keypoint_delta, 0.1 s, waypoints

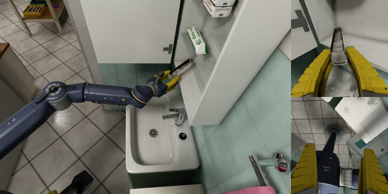R -162 430 -13, 0 100 0, 66 0 -75, 110. L 146 629 610, 72 17 67, 68 0 -73, 34. Camera 1851, 0 79 61, 100 0 0

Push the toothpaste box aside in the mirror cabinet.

R500500500 L500500501490501508509501489
